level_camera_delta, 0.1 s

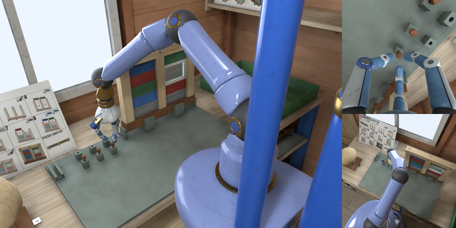R -251 648 893, -3 100 4, -63 -5 77, 25, tips 0 -21 147, 18 10 147, -18 11 147. Base. Camera 1519, -2 53 85, 100 3 0

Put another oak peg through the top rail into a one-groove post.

R500506500500500501501t500500500i500500500m500500500 B500500500
